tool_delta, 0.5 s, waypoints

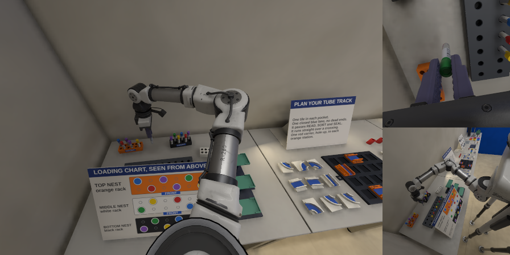R -210 479 478, -1 100 -2, 17 -1 -99, 15. Base. Camera 1465, 0 67 74, 100 0 0

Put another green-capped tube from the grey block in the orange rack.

R403427488501500499496 B500500500
